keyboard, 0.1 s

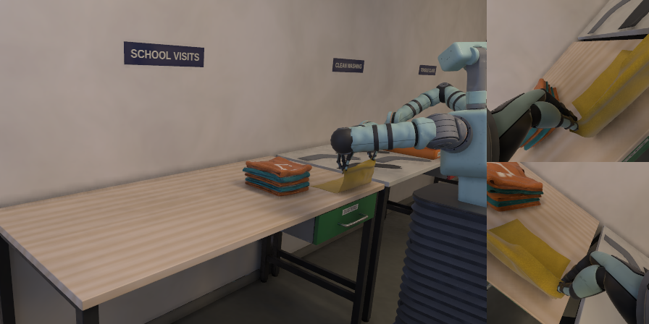R 626 410 1888, -1 96 -28, -69 20 69, 0, tips 13 34 104, 15 42 105, 2 38 106. L 454 419 1709, 0 100 1, 71 0 -71, 0, tips 12 -34 106, 17 -44 106, 4 -42 106. Base. Camera 1336, 1 24 97, 100 -5 0

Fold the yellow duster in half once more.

R> a4 f4 w4 k1 L> a4 f5 w3
